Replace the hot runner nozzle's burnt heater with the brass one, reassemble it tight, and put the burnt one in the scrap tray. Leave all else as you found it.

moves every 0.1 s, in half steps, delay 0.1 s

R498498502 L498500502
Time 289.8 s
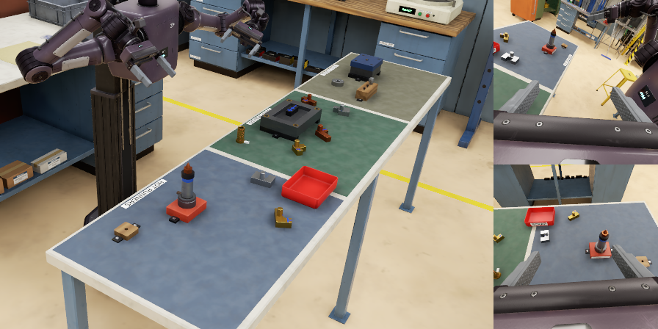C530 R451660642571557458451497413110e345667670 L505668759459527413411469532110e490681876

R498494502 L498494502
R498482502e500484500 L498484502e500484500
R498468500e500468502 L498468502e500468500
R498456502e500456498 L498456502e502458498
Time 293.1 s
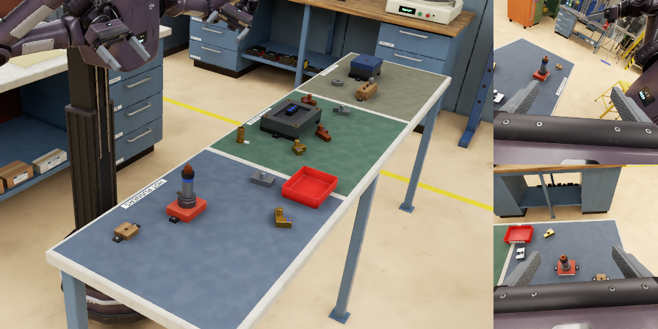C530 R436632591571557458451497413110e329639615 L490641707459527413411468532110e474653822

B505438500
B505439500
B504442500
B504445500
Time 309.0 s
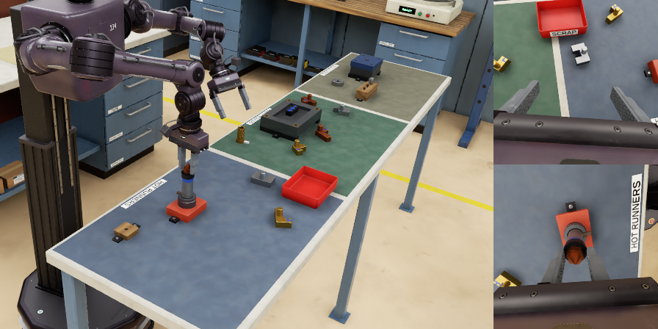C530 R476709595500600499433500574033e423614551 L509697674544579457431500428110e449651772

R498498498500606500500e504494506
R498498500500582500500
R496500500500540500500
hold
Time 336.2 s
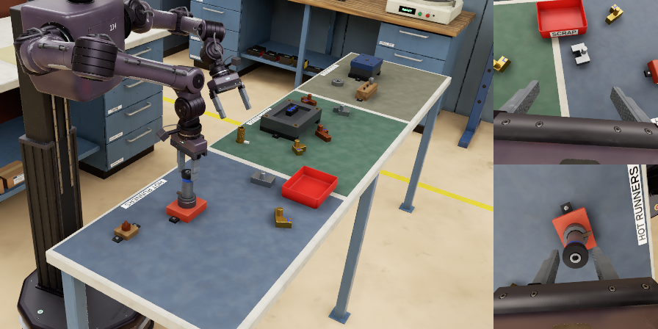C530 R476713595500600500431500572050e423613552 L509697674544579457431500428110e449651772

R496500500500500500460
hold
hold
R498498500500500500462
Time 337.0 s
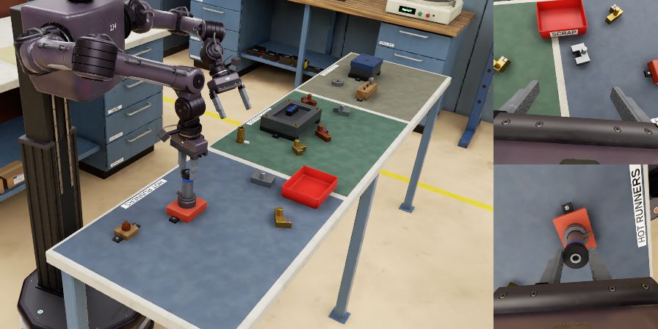C530 R476713595500600500422500563037e424613552 L509697674544579457431500428110e449651772

R496498500500406500500e506480514
R496498500500396500500
R496498500500394500500e504474516
R496498500500394500500
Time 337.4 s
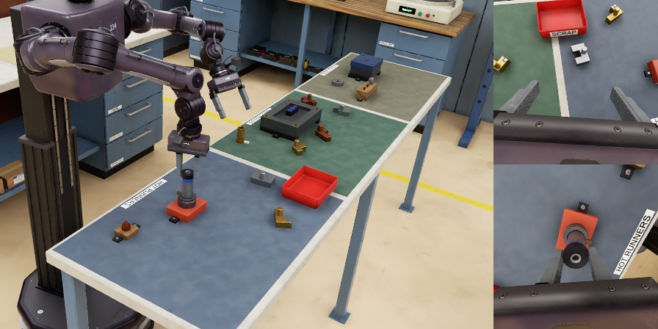C530 R476713595500600500400500497037e424608555 L509697674544579457431500428110e449651772

R496498500500394500500e504492508
R496498500500394500500
R496498500500396500500e504504502
R496498500500396500500
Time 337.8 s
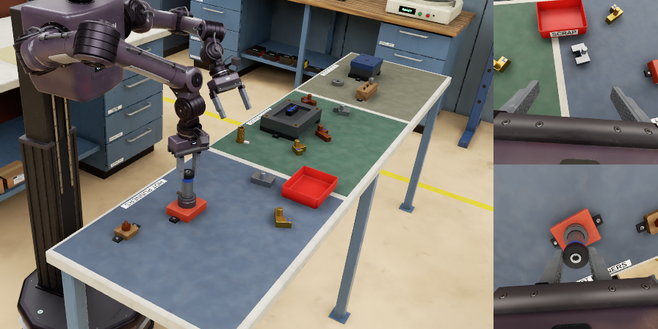C530 R476713595500600500433500426037e424606556 L509697674544579457431500428110e449651772

R496498500500394500500e504504502
R496498500500394500500
R496498500500394500500e504506502
R496498500500394500500
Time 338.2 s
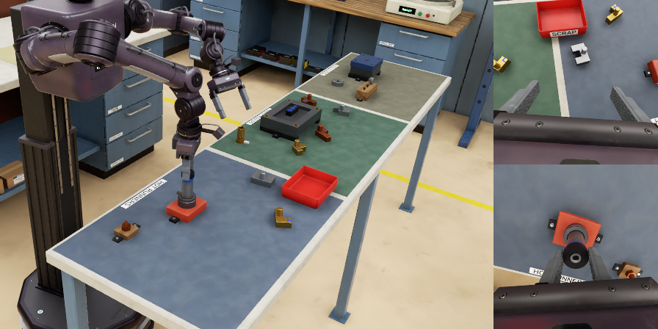C530 R476713595500600500506500400037e424606556 L509697674544579457431500428110e449651772

R496498498500396500500e504506502
R496498498500396500500
R496498498500394500500e502504500
R496498498500394500500
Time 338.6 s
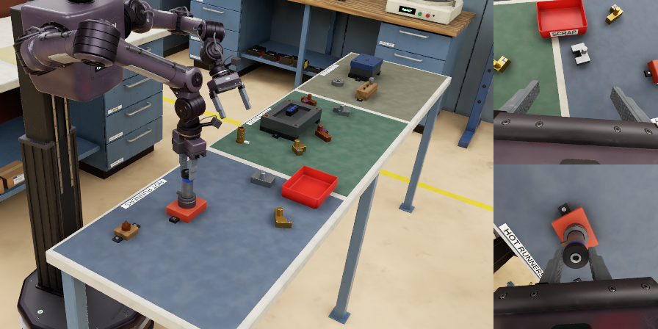C530 R476713595500600500576500435037e424605556 L509697674544579457431500428110e449651772

R496498498500396500500e504508500
R496498498500394500500
R496498498500394500500
R496498498500394500500
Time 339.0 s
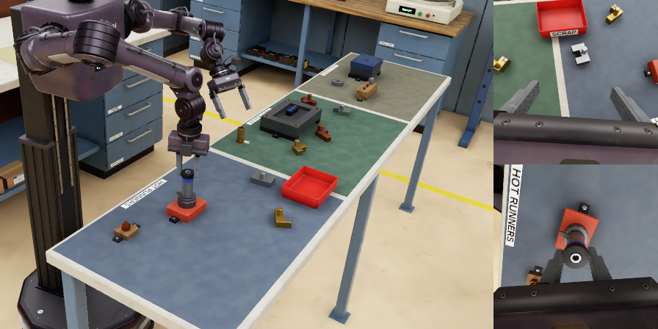C530 R476713595500600500600500509037e424604557 L509697674544579457431500428110e449651772

R496498498500402500500
R496498498500440500500
R496498498500480500500
hold
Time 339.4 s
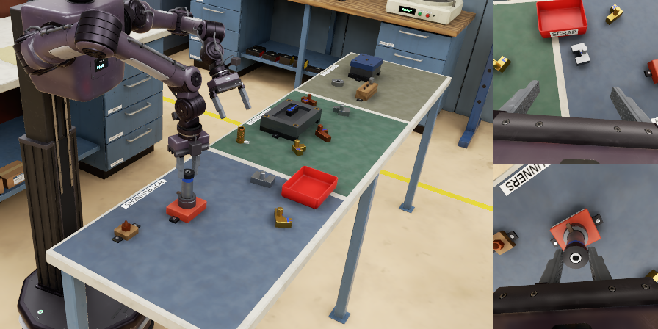C530 R476713595500600500579500561037e424601559 L509697674544579457431500428110e449651772

hold
R496498498500500500510
R496498498500500500509
hold
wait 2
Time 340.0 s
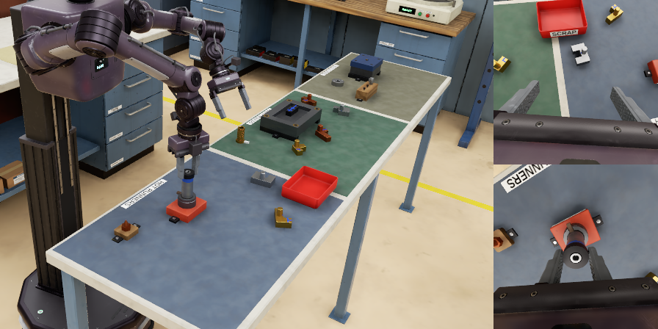C530 R476713595500600500579500561047e424601559 L509697674544579457431500428110e449651772

hold
R500498500500524500500
R500498500500568500500
R498500500500598498500
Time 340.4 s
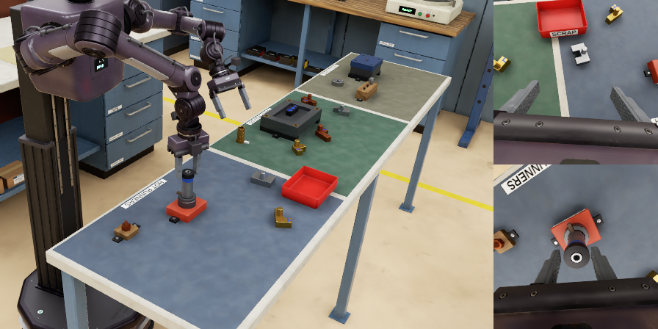C530 R476713595500600500587500549046e424603558 L509697674544579457431500428110e449651772

R496500498500606500500
R496500498500606500500
R496498500500606500500
R496498500500606500500
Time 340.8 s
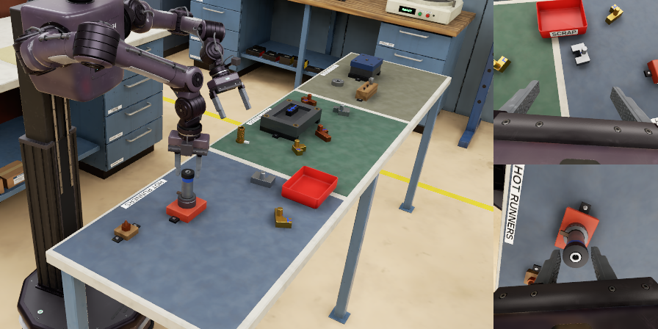C530 R476713595500600500596500472046e424609554 L509697674544579457431500428110e449651772

R498500500500608500500e502524492
R498500498500608500500
R498498498500606500500
R498498500500606500500
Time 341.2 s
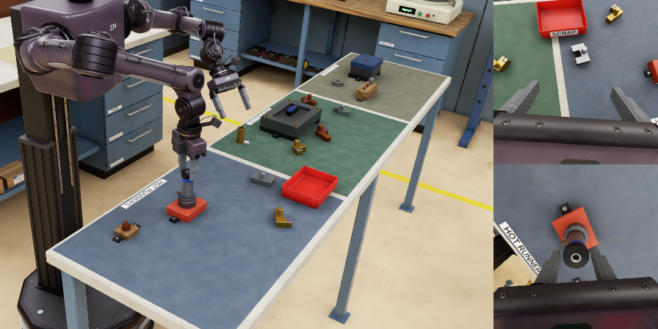C530 R476713595500600500546500411046e423614551 L509697674544579457431500428110e449651772

R496500500500608500500e502520496
R496500498498608500500
R498498500498606500500e504500504
R496500500500606500500
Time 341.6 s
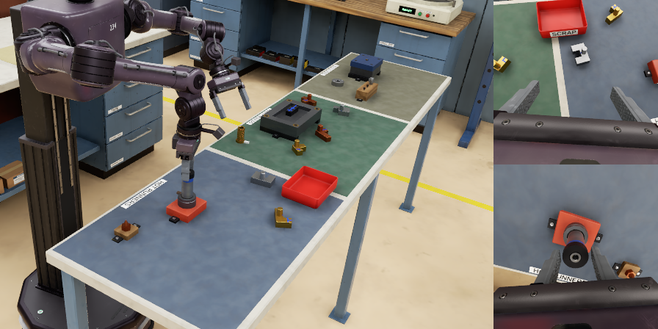C530 R476713595500600500467500406046e423617551 L509697674544579457431500428110e449651772

R498498500500606500500e502496502
R496500498500608500500e502496502
R498498498500608500500
R496500500500608500500e502500502
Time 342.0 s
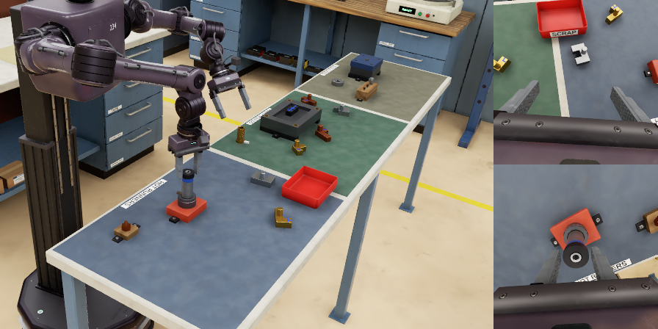C530 R476713595500600500409500459046e423618550 L509697674544579457431500428110e449651772

R498498500500606500500
R498498500500606500500e502498502
R496500498500608500500e502494504
R498498498500608500500
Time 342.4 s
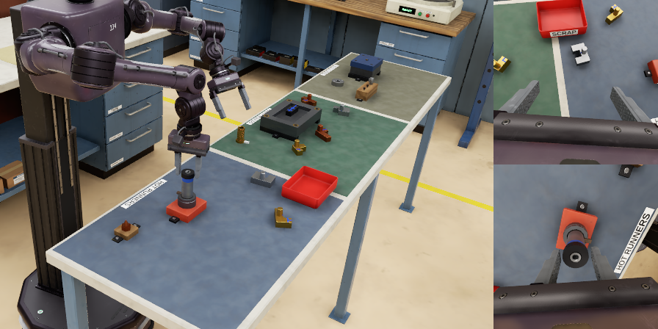C530 R476713595500600500408500539046e423617550 L509697674544579457431500428110e449651772

R496498500500606500500e504500504
R496500498500606500500
R498498500500608500500e504498504
R496500498500584500500e504492506
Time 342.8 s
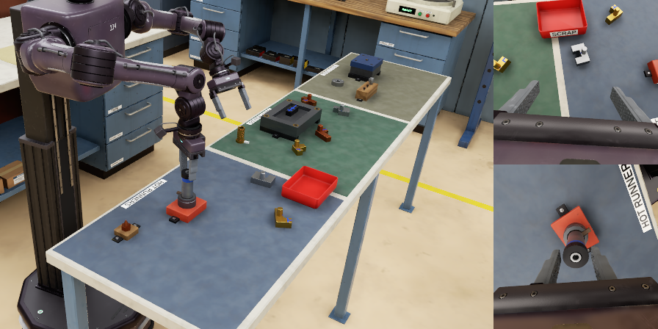C530 R476713595500600500465500594046e423617550 L509697674544579457431500428110e449651772

R498498498500538500500
R496500500500510500500
hold
hold
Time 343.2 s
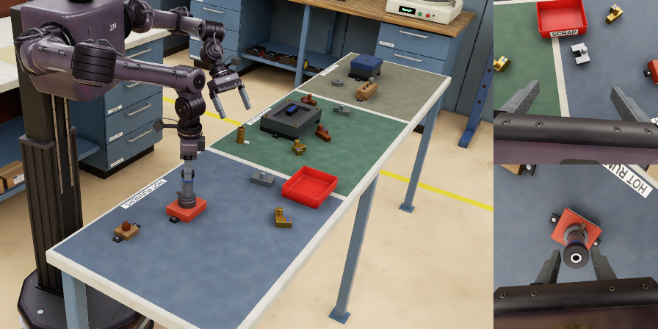C530 R476713595500600500492500600046e423616551 L509697674544579457431500428110e449651772

R498498500500498500460
R498498500500498500460
R498498500500500500460
R498498498500500500460
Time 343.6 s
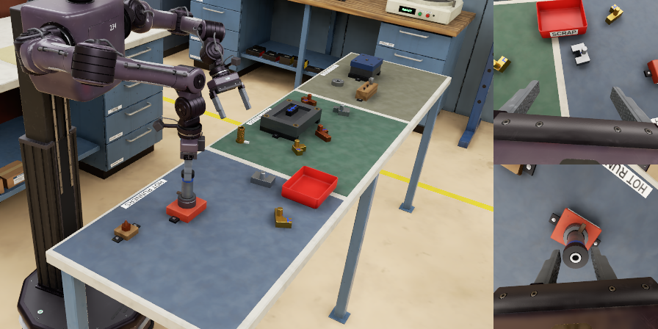C530 R476713595500600500491500600038e423616551 L509697674544579457431500428110e449651772

hold
hold
R496498500502476500500
R496498500502434500500
R496498500502404500500e504482510
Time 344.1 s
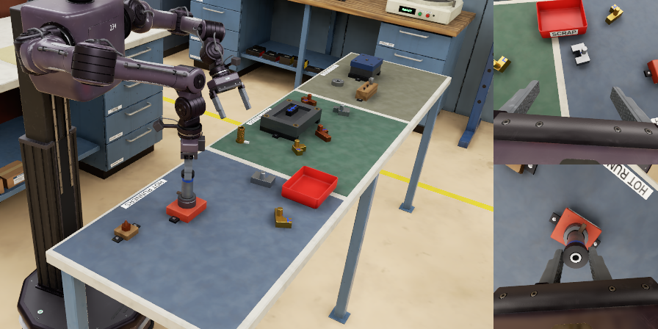C530 R476713595500600500478500597037e423615551 L509697674544579457431500428110e449651772

R496498500502394500500
R496498500502392500500e502474512
R496498500500392500500
R496498500500394500500
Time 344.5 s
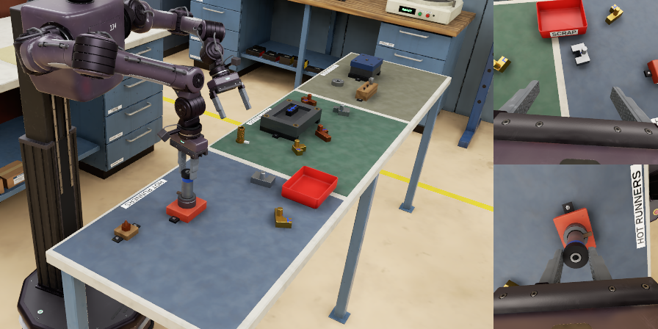C530 R476713595500600500414500552037e424610553 L509697674544579457431500428110e449651772

R496498500500394500500e506478516
R496498500500394500500
R496498500500392500500e504492508
R496498500500392500500
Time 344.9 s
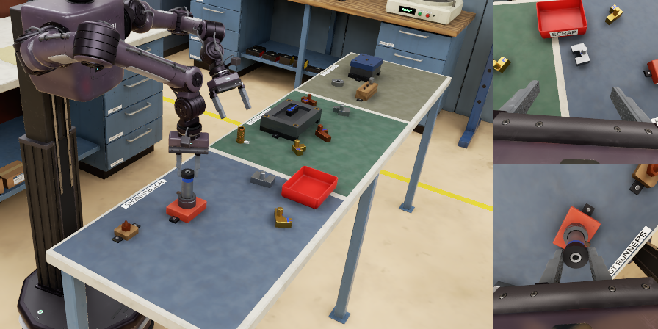C530 R476713595500600500403500474037e424606556 L509697674544579457431500428110e449651772

R496498500500394500500e504504502
R496498500500394500500
R496498500500394500500e504506502
R496498500500392500500
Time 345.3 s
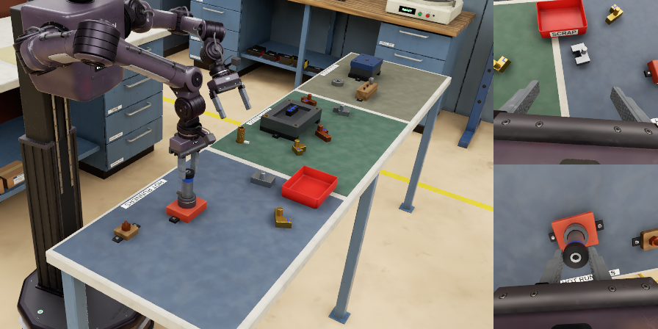C530 R476713595500600500453500412037e424605556 L509697674544579457431500428110e449651772

R496498500500392500500e504506502
R496498500500394500500
R496498498500394500500e502504500
R496498498500394500500
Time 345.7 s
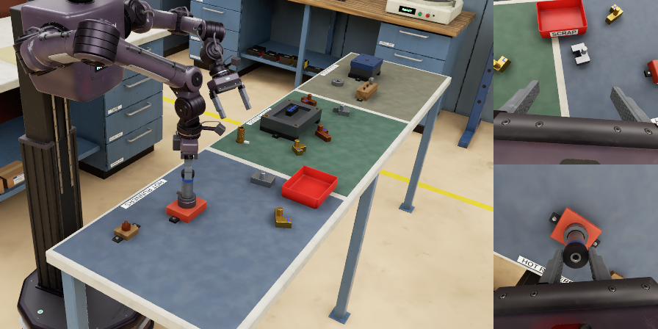C530 R476713595500600500531500405037e424605556 L509697674544579457431500428110e449651772

R496498498500394500500e504508500
R496498498500392500500
R496498498500392500500e504504502
R496498498500394500500
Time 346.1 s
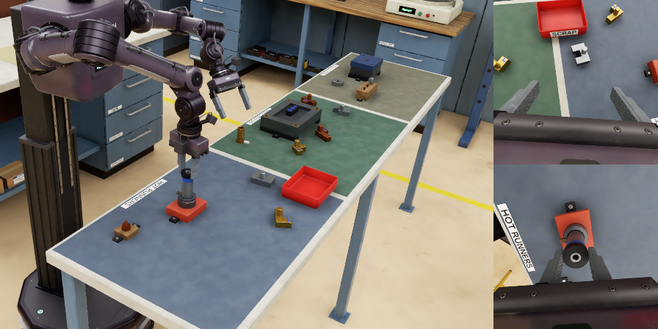C530 R476713595500600500591500458037e424605556 L509697674544579457431500428110e449651772

R496498498500394500500e504506502
R496498498500394500500
R496498498500394500500
R496498498500416500500
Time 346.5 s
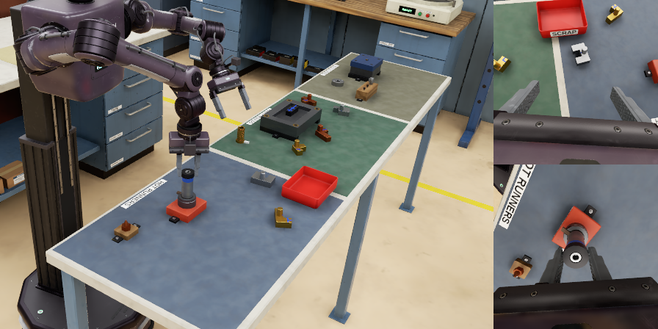C530 R476713595500600500593500536037e424604557 L509697674544579457431500428110e449651772

R496498498500460500500
hold
hold
R496498498500500500510
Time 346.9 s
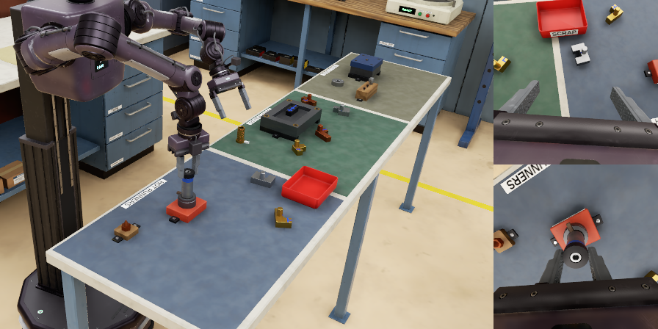C530 R476713595500600500580500560037e424602558 L509697674544579457431500428110e449651772

R496498498500500500509
hold
hold
hold
hold
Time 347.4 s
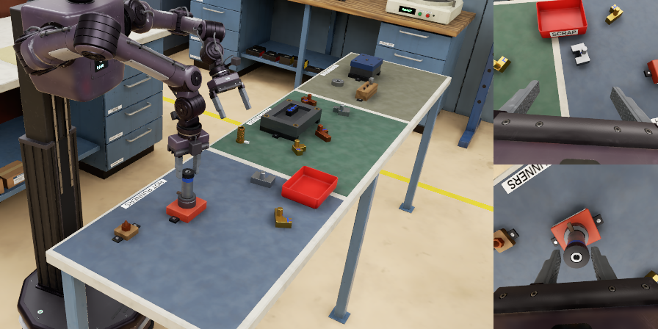C530 R476712595500600500580500560046e424602558 L509697674544579457431500428110e449651772

R500500500500508500500
R500500500500544500500
R498498500500584498500
R496498498500604498500
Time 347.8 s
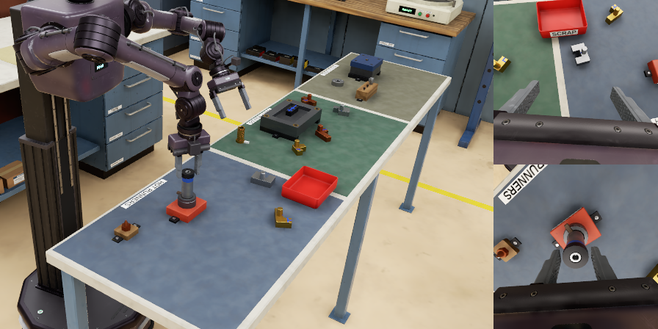C530 R476712595500600500595500531046e424605556 L509697674544579457431500428110e449651772

R496500498500608500500
R498500498500608500500
R496498500500606500500
R496498500500606500500e502520494
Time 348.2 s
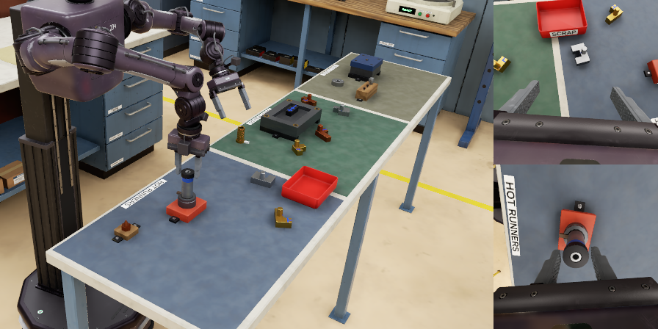C530 R476712595500600500588500452046e423611553 L509697674544579457431500428110e449651772

R498500500500606500500
R498498500500606500500
R496500498500608500500
R498500498500608500500
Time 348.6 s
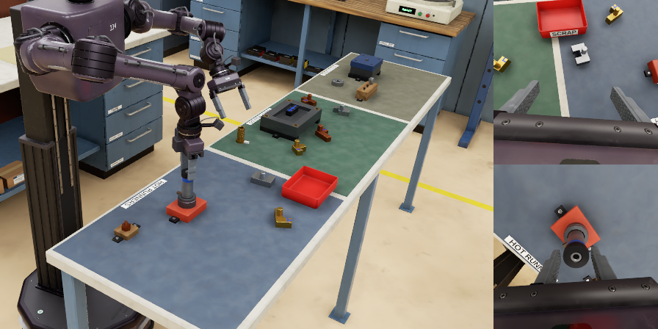C530 R476712595500600500526500403046e423616551 L509697674544579457431500428110e449651772

R498500500500606500500e502504500
R496498500500606500500e504494506
R498496500498606500500e502498502
R496500500500606500500e502500502
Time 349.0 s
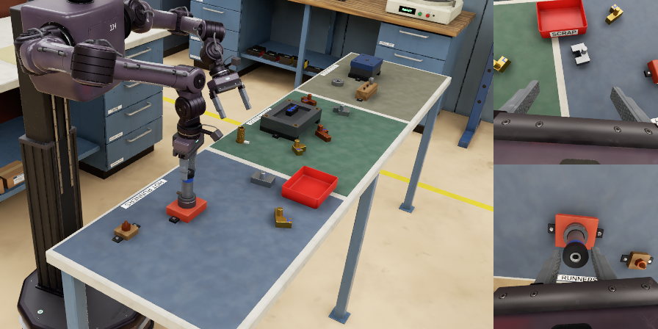C530 R476712595500600500448500415046e423617551 L509697674544579457431500428110e449651772

R496500498500608500500
R498498498500606500500e502498502
R498500498500606500500e504494506
R498498500500608500500
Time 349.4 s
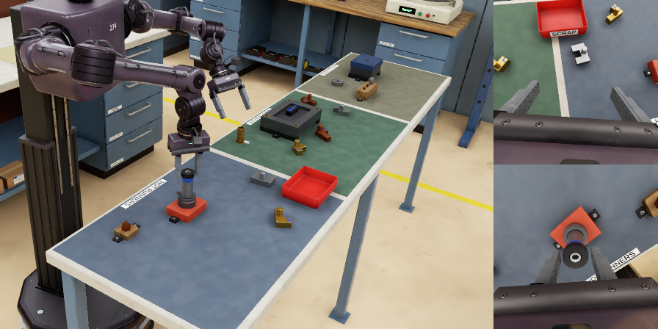C530 R476713595500600500402500479046e423616551 L509697674544579457431500428110e449651772

R496498502500608500500e504500504
R496500498500606500500
R498498498500606500500e504498504
R496500498500606500500e504500504
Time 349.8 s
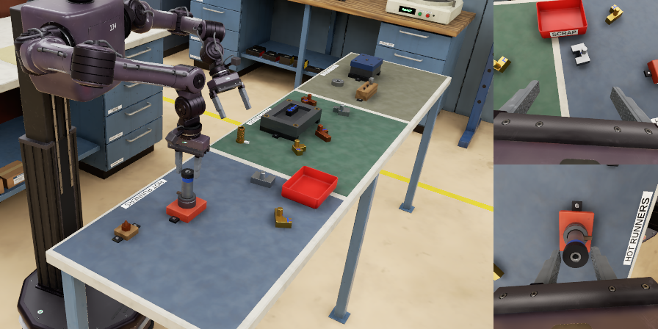C530 R476713595500600500417500556046e423617550 L509697674544579457431500428110e449651772

R498498500500606500500e504502504
R496500500500606500500e504500504
R498498498500600500500
R498498500500562500500
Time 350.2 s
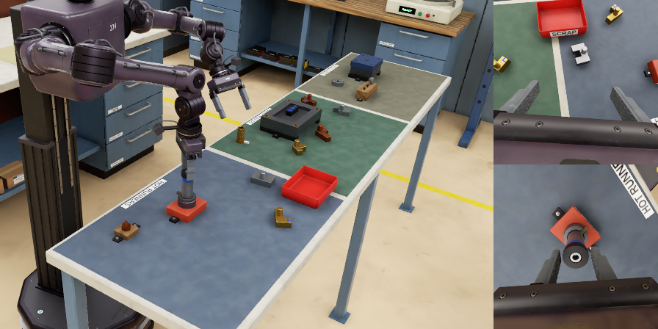C530 R476712595500600500482500598046e423617550 L509697674544579457431500428110e449651772

R496500498500522500500
hold
hold
R498498500500500500460
R498498500500500500460
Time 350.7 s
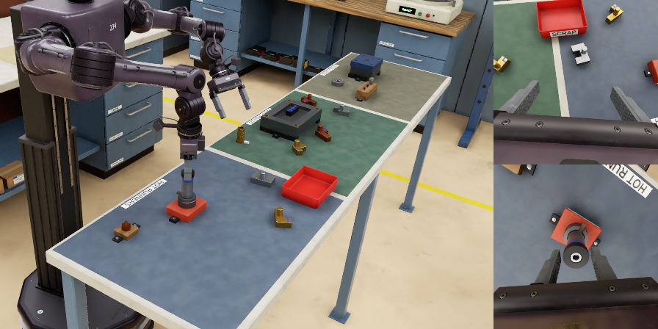C530 R476713595500600500492500600046e423618550 L509697674544579457431500428110e449651772

R496498500500500500460
hold
hold
R498500498500500500462
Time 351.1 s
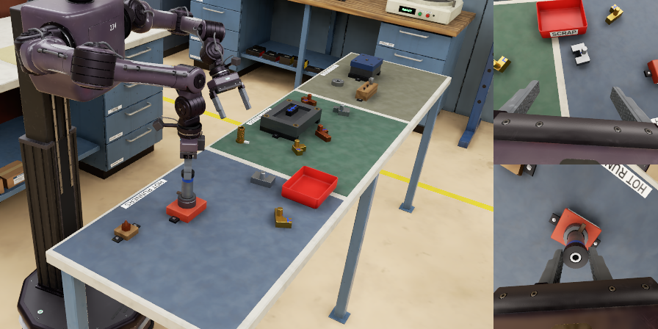C530 R476712595500600500492500600037e423618550 L509697674544579457431500428110e449651772

R498500500500492500500
R498500500500454500500e502490504
R498500500502414500500
R498500500502398500500e502474510
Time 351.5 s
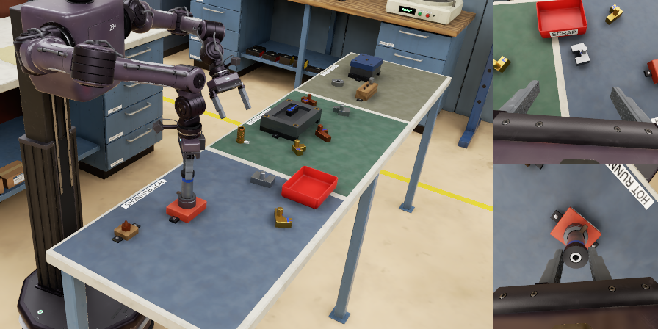C530 R476712595500600500459500591037e423616551 L509697674544579457431500428110e449651772

R498500500502394500500
R498500500500394500500
R498500500500394500500
R498498500500394500500e504476514
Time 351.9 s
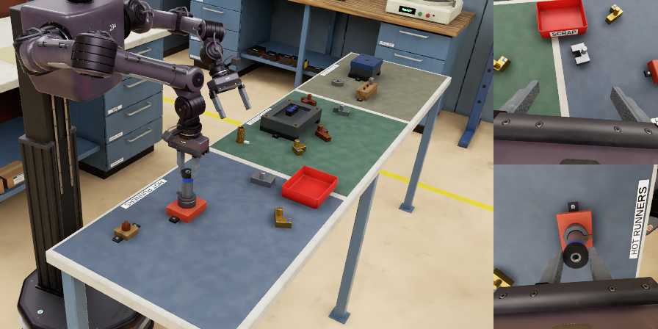C530 R476712595500600500406500534037e423611553 L509697674544579457431500428110e449651772

R496498500500392500500
R496498500500392500500
R496498500500394500500
R496498500500394500500e504492508
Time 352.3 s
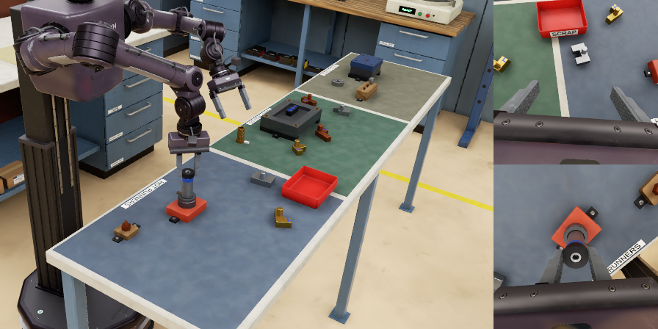C530 R476712595500600500411500455037e424606555 L509697674544579457431500428110e449651772

R496498500500394500500e504502502
R496498500500394500500e504504502
R496498500500394500500
R496498500500392500500e504500504
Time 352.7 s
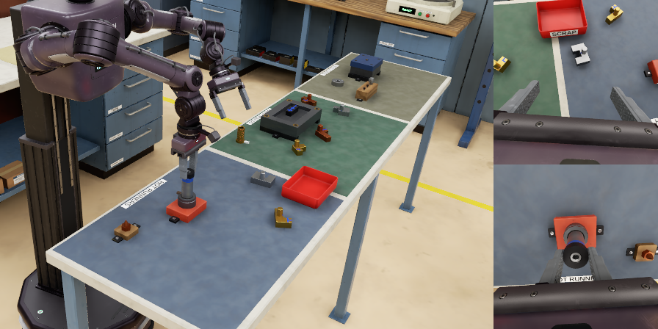C530 R476712595500600500470500405037e424605556 L509697674544579457431500428110e449651772

R496498500500392500500
R496498500500394500500e504504502
R496498498500394500500
R496498498500394500500e504506502
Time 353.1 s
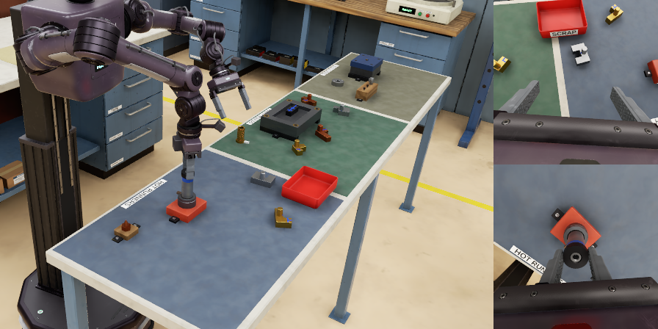C530 R476712595500600500549500413037e424604556 L509697674544579457431500428110e449651772

R496498498500394500500
R496498498500394500500e504506502
R496498498500394500500e504508500
R496498498500394500500e504508500
